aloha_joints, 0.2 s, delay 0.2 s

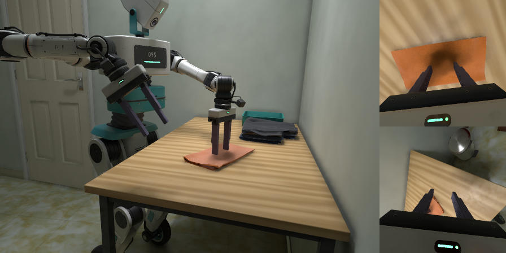R joints 111 84 -111 114 94 -55 -93, 493 -344 960, 47 29 -83, -71 -44 -56, 59. L joints 69 2 -73 61 64 -94 52, 527 -3 812, 0 0 -100, -6 -100 0, 70. Torso joints 344. Base. Camera 997 -857 1120, -58 79 -22, 80 59 2
[1.200, 0.034, -1.266, 1.068, 1.110, -1.634, 0.906, 0.55, 1.937, 1.469, -1.939, 1.985, 1.632, -0.963, -1.625, 0.46, 0.344, 0.000, 0.000, 0.000]

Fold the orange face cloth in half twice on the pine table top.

[1.194, 0.035, -1.290, 1.058, 1.117, -1.605, 0.905, 0.55, 1.936, 1.469, -1.939, 1.985, 1.632, -0.962, -1.626, 0.46, 0.345, 0.000, 0.000, 0.000]
